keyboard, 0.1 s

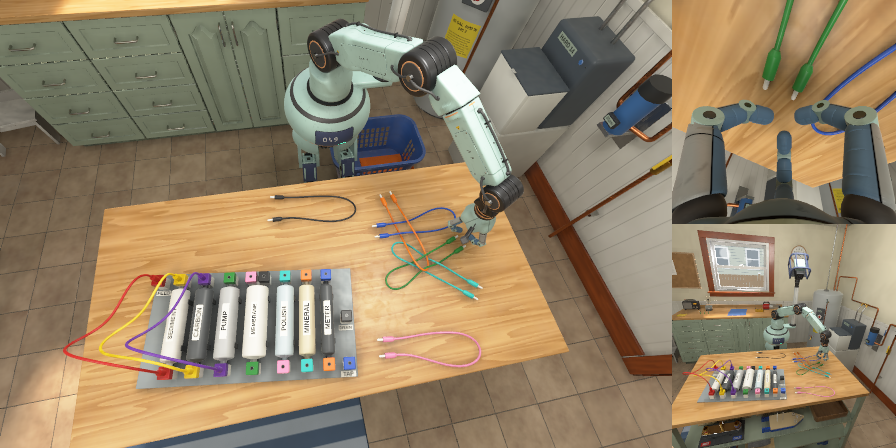R 452 894 419, 8 100 4, -38 -1 93, 26, tips 0 -21 133, 18 11 132, -18 11 133. Base. Camera 937, 4 90 44, 100 -4 0

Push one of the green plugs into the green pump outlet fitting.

> a6 f5 s14
